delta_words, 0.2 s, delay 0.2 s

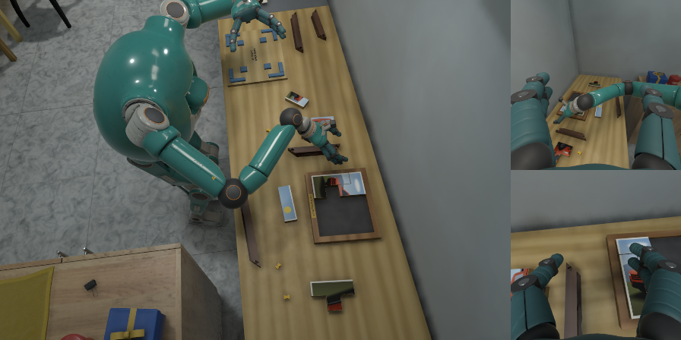R 217 1116 694, 73 68 -4, 0 -6 -100, 97, tips 0 -58 145, 12 56 147, -12 56 146. L -46 756 844, 29 15 -95, -96 6 -29, 126, tips 0 75 145, 12 -74 147, -12 -74 147. Base. Camera 1228, -6 87 48, 100 7 0

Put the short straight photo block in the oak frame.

R near 1 open 1t500500500i500501500m500500500 L near 1 tipaway 0 B499514494
